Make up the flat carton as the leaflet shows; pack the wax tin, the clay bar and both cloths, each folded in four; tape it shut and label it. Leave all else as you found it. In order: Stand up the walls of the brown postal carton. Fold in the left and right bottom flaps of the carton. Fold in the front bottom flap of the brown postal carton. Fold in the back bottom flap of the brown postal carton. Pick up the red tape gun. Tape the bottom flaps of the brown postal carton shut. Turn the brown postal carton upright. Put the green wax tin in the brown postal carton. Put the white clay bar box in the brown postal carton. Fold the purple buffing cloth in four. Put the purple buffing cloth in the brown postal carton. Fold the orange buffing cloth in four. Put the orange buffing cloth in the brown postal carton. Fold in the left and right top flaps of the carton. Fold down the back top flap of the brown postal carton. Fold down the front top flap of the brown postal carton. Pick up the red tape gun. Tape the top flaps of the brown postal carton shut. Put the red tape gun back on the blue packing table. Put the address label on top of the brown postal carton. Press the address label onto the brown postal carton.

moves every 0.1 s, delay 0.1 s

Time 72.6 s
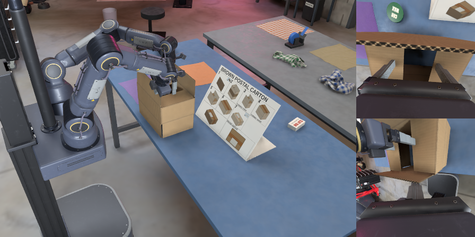C538 R481706563477581554541558430000e447618483 L492725601498600498551500414110e422663633

R512501508
R512503508
R511505508
R511505507
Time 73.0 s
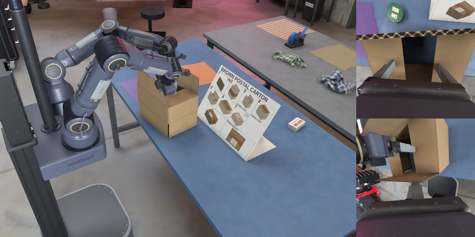C538 R486707566477581553541558430000e452620486 L493725601498600498551500414110e422663633

R511506507
R510508507
R509510507
R508511506
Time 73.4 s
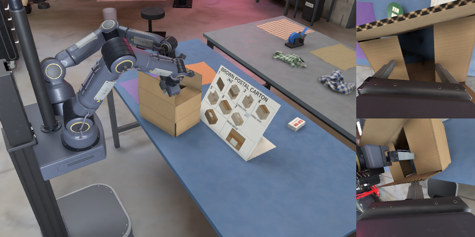C538 R491711569477581554541558430000e457623488 L492725601498600498551500414110e422663633

R508512505
R507514504
R506516504
R505517504
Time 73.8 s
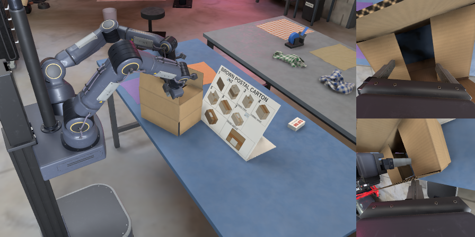C538 R494715571477581554541558430000e461626491 L492725601498600498551500414110e422663633

R504518503
R502517503 L498501499
R501512502
hold
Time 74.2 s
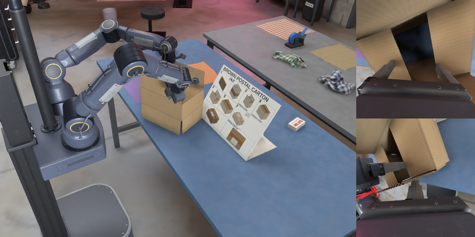C538 R496721572477581554541558430000e465629492 L492725601498600498551500414110e422663633

hold
hold
R501497493502496498510
R503493485505492497520
R504489481507490496500
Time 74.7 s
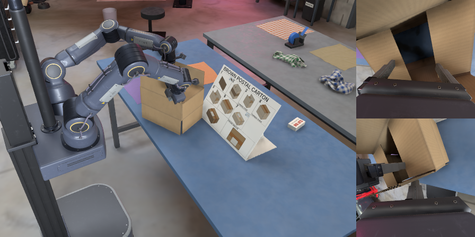C538 R496722571477581554543558431000e466630492 L492725601498600498551500414110e422663633

R503489484508489496523
R504490487508488495500
R504492491508487495500
R504492494509487495500
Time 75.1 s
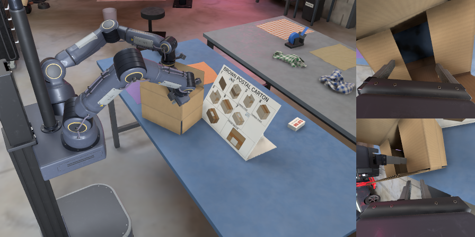C538 R499718564473576559557562446023e466630485 L492725601497600498551500414110e422663634

R505492495509487495505e509512489
R505492495509487495500
R505493495509486494503
R504493496510486494500
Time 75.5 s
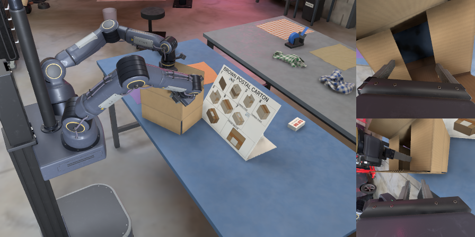C538 R501715562467571563570563465028e468634481 L492725601497600498551500414110e422663634

R505492496510487495503
R504492496509487495500
R504492496509487495503
R504493495509486494500
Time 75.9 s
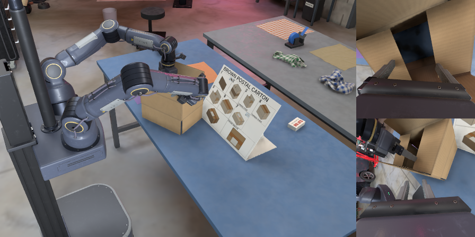C538 R504712560460565565579560488034e471639478 L492725601497600498551500414110e422663634

R505493495509487494500
R505493495509487495500
R504492495509487495505
R504493495510486494500
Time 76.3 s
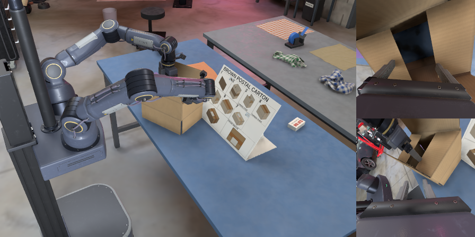C538 R506709558453560565584554512037e475644477 L492725601497600498551500414110e422663634

R504493496510486494503
R504493497509487495500
R504493499509487495500
R503495503508487495500
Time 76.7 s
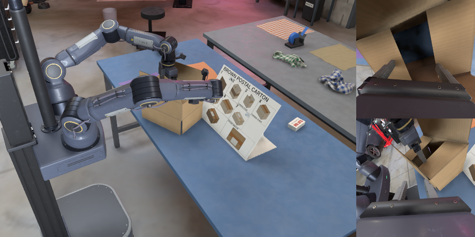C538 R508706556445555563583544535045e479649477 L492725601497600498551500414110e422663634

R502496506508487495500
R501496509508488495500
R501496511509488495500
R502497512509488495500
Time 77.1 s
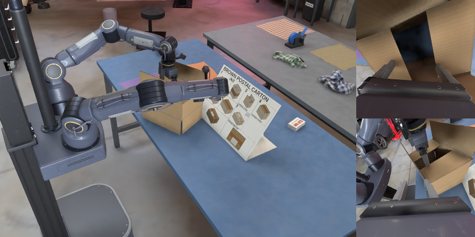C538 R510704558437552558578533554045e483655481 L492725601497600498551500414110e422663634

R502498512508488495500
R502497512508488495500
R501497512508488495500
R501497511508488495500
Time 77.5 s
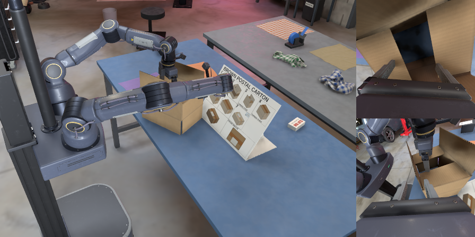C538 R512704563431550553568519570045e487661489 L492725601497600498551500414110e422663634

R501498510508489495500
R500498507505493497500
R499499503502497499500
hold
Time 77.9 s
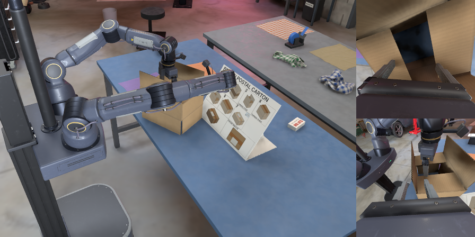C538 R513703567427549547558508581045e490666496 L492725601497600498551500414110e422663634

hold
R491504504501500499495
R484509508501500499490
R480511510502500499500
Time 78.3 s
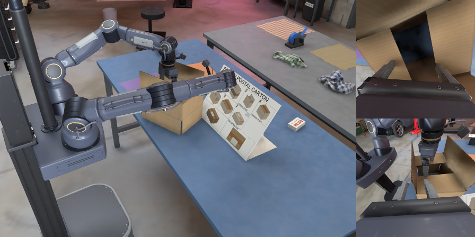C538 R512704567427549547557507582045e490666496 L492725601497600498551500414110e422663634

R479511510502500498485
R480510509502500498500
R482510509502501498500
R488506506
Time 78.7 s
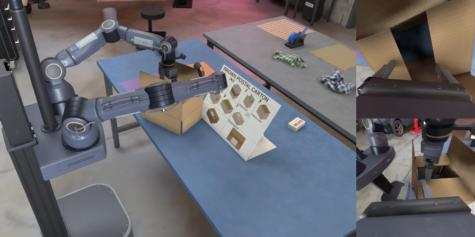C538 R504709571428549549557504582030e488663492 L492725601497600498551500414110e422663634

hold
R498499500500500500500
R499499500500500500470
hold
hold
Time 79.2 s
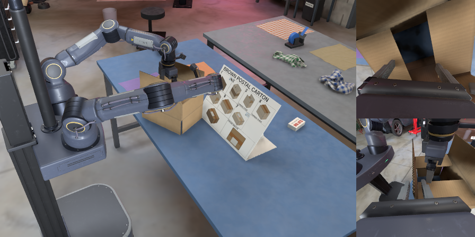C538 R501710573428549550558502581030e488663490 L492725601497600498551500414110e422663634

hold
hold
hold
hold
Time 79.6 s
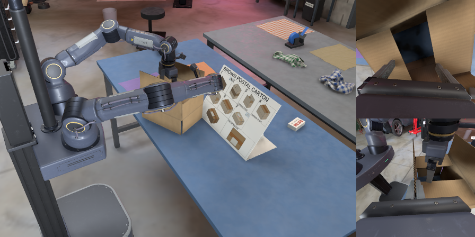C538 R501710572428549549558502581003e488663490 L492725601497600498551500414110e422663634

hold
R493499499500503500500 L498500501
R486499498500506500500 L497500501500501500500
R482499497500508500500 L497500502
R481499496499508500500 L497501502
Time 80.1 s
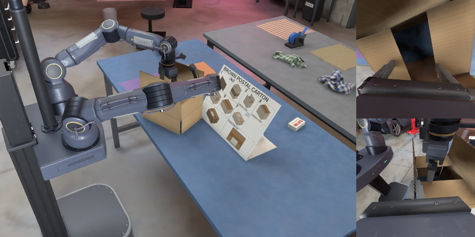C538 R499710572431549553561502579003e487660487 L492725601497600498550500413110e421663634

R481499496499507501500 L497501503500500500500
R482499496499507501500
R482499496499506501500 L498500502
R482499496499506501500 L498500501
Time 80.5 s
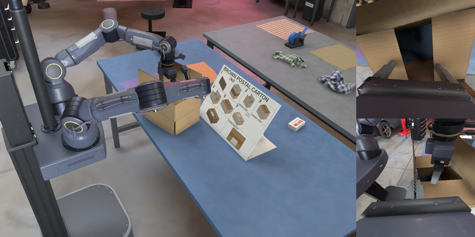C538 R492710571438549561571501570003e482654478 L491725602497600497549499413110e421663635

R481499497499506501500 L498500501500501499500
R481499497499506501500 L498500501
R481499497499506501500
R481499497499506501500 L499500500
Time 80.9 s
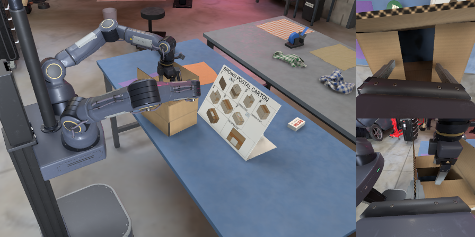C538 R486710570446549568579501562003e476649472 L490725601497600497549499413110e420663635

R481499498499506501500 L499500499
R481498498499506501500 L499500499500501500500
R481498498499505501500 L499500499
R482498499499505501500 L499500498
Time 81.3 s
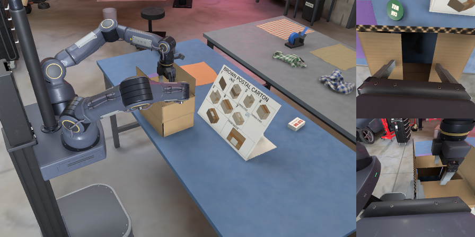C538 R480710570454549574585501552003e471644468 L490725601497600497548499412110e420663635

R487499499499503501500
hold
hold
hold
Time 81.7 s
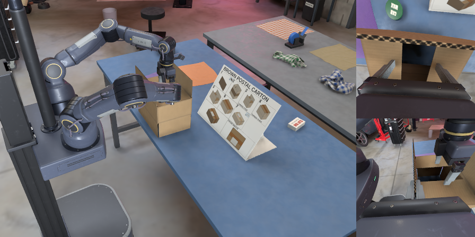C538 R476710569459549577589502546003e467641465 L490725600496600497548499412110e421663635

R500499501496498507500
R502499503493498513500
R504500504491498515500
R504501504492498515500
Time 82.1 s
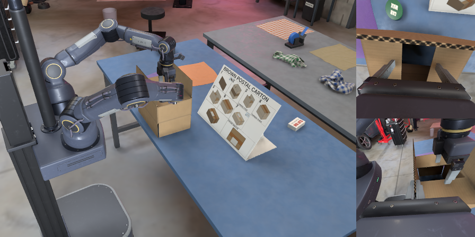C538 R477710570455549574588511546003e469642468 L490725600497600498548499412110e421663635

R503502503492498515500
R503502504491498515500
R503502504491498515500
R503502504492498515500
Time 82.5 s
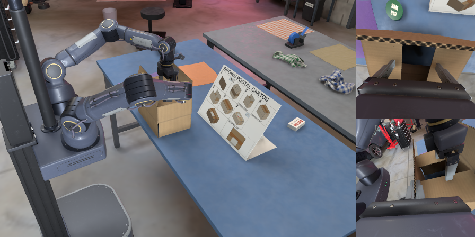C538 R480711571445546569583533544003e475645473 L490725600497600498548499412110e421663635

R501502502494499510500
hold
hold
hold
